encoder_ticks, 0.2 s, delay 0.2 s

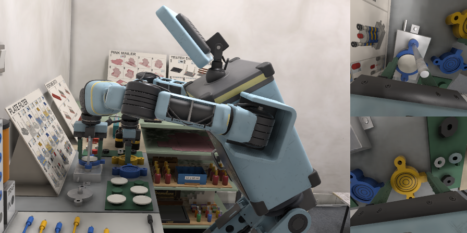R joints 128 41 -103 123 -91 80 82, 419 -157 26, 0 -1 -100, 0 -100 1, 90. L joints 133 4 -105 72 -75 80 -24, 556 -22 69, 0 0 -100, -100 0 0, 55. Torso joints 335. Base. Camera 467 1206 484, -16 -97 -20, -99 14 9
3507,2518,872,3450,1012,2959,2977,90,3558,2089,857,2869,1194,2961,1771,55,335,0,0,2048

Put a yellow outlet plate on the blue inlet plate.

3507,2518,872,3450,1012,2959,2977,80,3558,2089,857,2870,1193,2960,1772,70,335,0,0,2048
